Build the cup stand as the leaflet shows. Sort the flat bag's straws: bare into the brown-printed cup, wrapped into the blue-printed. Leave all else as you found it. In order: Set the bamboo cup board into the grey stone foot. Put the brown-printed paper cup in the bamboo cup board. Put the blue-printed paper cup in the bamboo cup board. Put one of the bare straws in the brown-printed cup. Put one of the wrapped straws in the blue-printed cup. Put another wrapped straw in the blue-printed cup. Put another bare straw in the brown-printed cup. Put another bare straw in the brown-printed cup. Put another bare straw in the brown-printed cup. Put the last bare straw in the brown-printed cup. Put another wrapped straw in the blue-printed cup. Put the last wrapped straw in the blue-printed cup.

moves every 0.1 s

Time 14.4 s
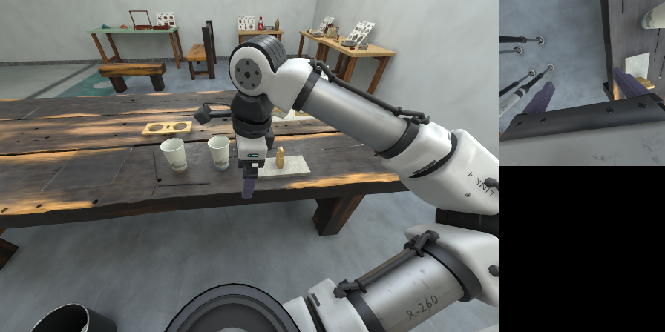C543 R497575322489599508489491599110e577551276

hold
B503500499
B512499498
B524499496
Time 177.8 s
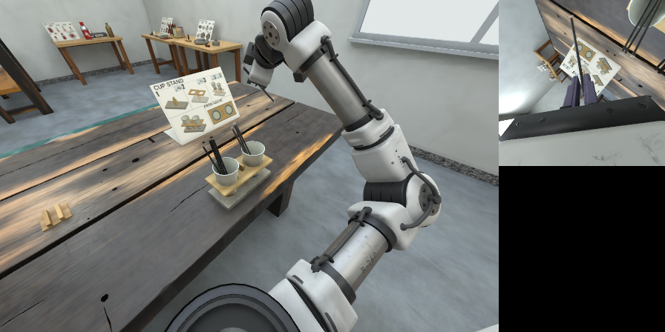C543 R505543386477561576466568435009e569569298

R517514480484504538500e509545491
R511522482482503536500e506544491
R505530487480503531500
R500536492479502524500
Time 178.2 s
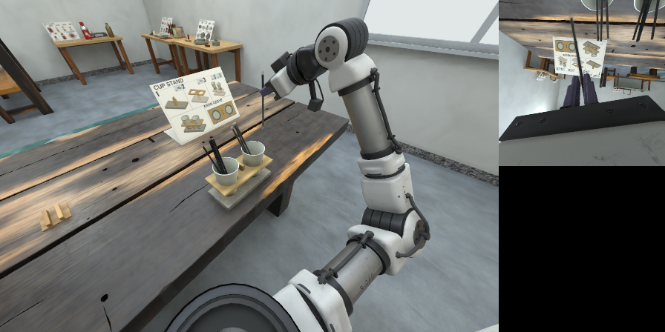C543 R511551378450558564437525427009e572587294

R495541499481502514500
R492545504484501505500
R489546507488501498500e496509503
R488545509491500493500e500499500
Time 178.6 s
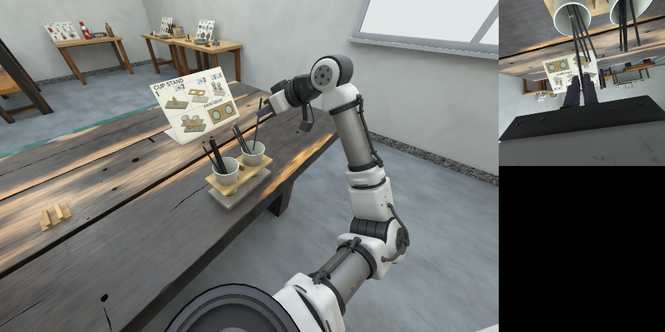C543 R508569379444566550433500426009e570596295

R489542509492500491500e498496504
R491538509492500491500e496497507
R492531508493500492500
R494524506495500494500
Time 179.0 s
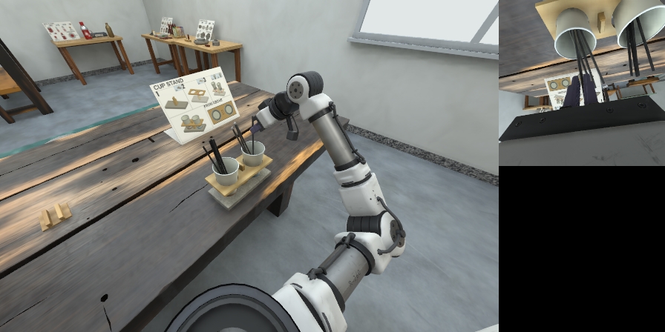C543 R503585383453577542433500425009e569595297

R496515503496500496500
R498509502
R499503501499500499500
R500501500500500499500
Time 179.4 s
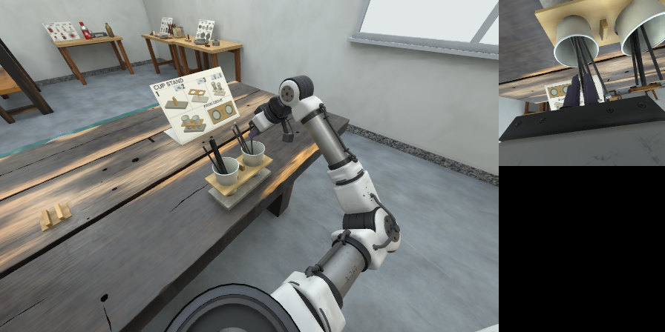C543 R502589384456581539433499426009e567595299

hold
hold
hold
R500500500500500500535
hold
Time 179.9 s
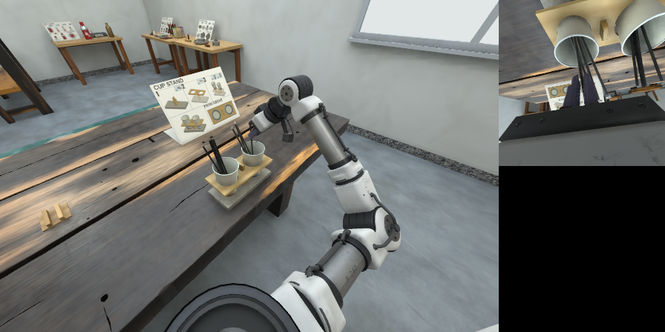C543 R502589384456581539433500426009e567595299

hold
hold
hold
hold
